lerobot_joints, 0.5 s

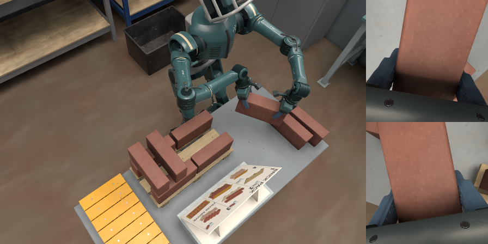R joints 98 37 -92 126 -106 75 62, 416 -55 309, 38 21 -90, 50 -87 0, 67. L joints 93 5 -86 51 -78 98 -103, 548 20 307, -19 -11 -98, -50 87 0, 67. Torso joints 392. Base. Camera 842 -890 1536, -37 34 -86, 62 78 4
{"right_j1.pos": 98.3, "right_j2.pos": 37.3, "right_j3.pos": -92.4, "right_j4.pos": 125.9, "right_j5.pos": -106.0, "right_j6.pos": 75.4, "right_j7.pos": 62.0, "right_grip.pos": 61, "left_j1.pos": 93.0, "left_j2.pos": 5.4, "left_j3.pos": -85.7, "left_j4.pos": 50.5, "left_j5.pos": -78.5, "left_j6.pos": 98.3, "left_j7.pos": -103.3, "left_grip.pos": 61, "t1.pos": 391.7, "forward.pos": 0.0, "left.pos": 0.0, "turn_left.pos": 0.0}

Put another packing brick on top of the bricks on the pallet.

{"right_j1.pos": 98.8, "right_j2.pos": 37.9, "right_j3.pos": -91.8, "right_j4.pos": 126.6, "right_j5.pos": -105.2, "right_j6.pos": 75.7, "right_j7.pos": 62.0, "right_grip.pos": 51, "left_j1.pos": 93.6, "left_j2.pos": 5.6, "left_j3.pos": -85.5, "left_j4.pos": 50.9, "left_j5.pos": -78.1, "left_j6.pos": 98.9, "left_j7.pos": -102.9, "left_grip.pos": 52, "t1.pos": 393.0, "forward.pos": 3.1, "left.pos": -46.7, "turn_left.pos": -6.9}
